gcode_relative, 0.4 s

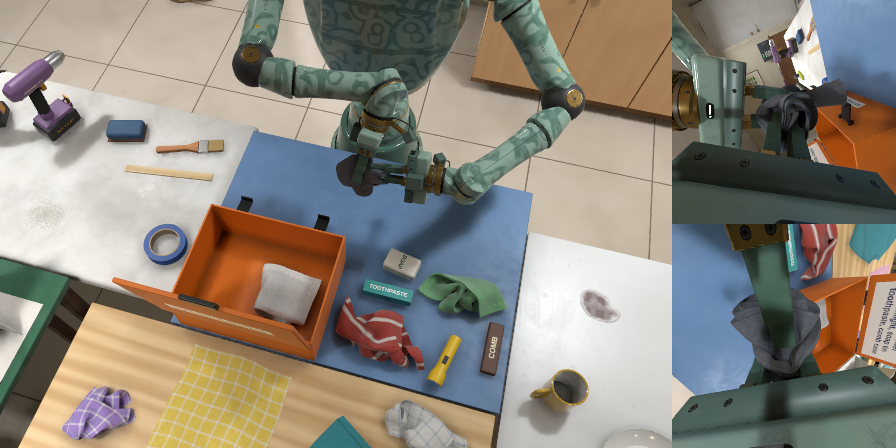R 442 39 221, 53 -14 -83, 84 0 54, 29. L 439 77 240, 1 -99 -12, 58 10 -81, 9. Base. Camera 1177 200 1368, -46 -14 -88, -25 97 -2

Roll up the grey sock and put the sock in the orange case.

T1 G91 G1 X-0.6 Y-0.3 Z0.2 A0.0 B0.0 C0.0 S25.3
T2 G91 G1 X0.0 Y0.0 Z0.0 A0.0 B0.0 C0.0 S7.0
